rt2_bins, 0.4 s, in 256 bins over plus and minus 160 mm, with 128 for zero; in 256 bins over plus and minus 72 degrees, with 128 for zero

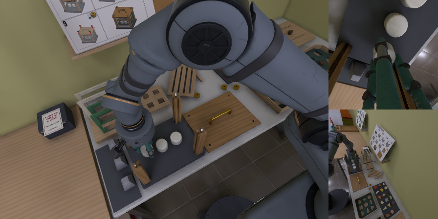R 452 267 81, 0 -1 -100, -33 -94 1, 42. Base. Camera 192 273 670, 53 -19 -82, -46 -89 -9

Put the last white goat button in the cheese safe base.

0 129 128 117 128 128 128 178 128 128 128
